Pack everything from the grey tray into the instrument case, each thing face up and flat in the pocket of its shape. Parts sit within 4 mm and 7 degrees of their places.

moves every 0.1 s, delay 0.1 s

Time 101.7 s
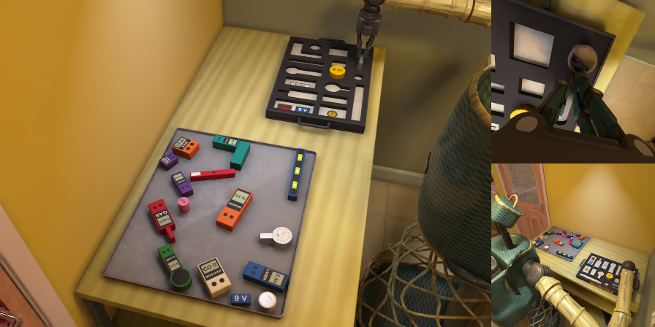C547 R607756627501600499597499477013e724710604

R501504502
R500505502500501501500
R500506502
R500506501
R500505499
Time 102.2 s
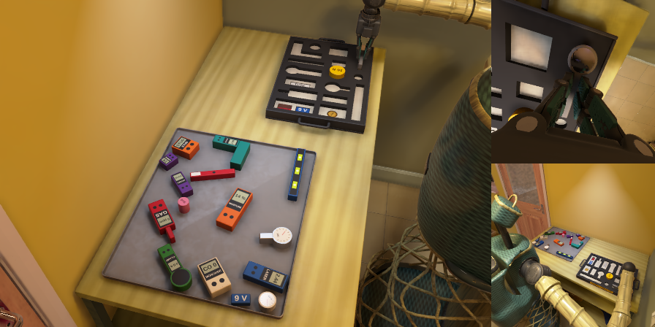C547 R608759628500600499597500476013e725711603

R500504498
R500505499
R499505500
R499505499
R500504499
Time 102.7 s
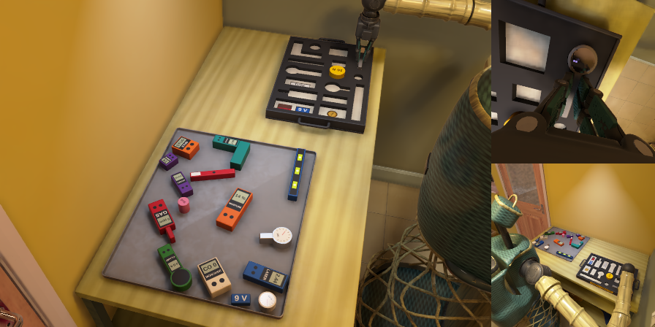C547 R608762628500600499597500476013e725711603

hold
hold
R500499500
hold
hold
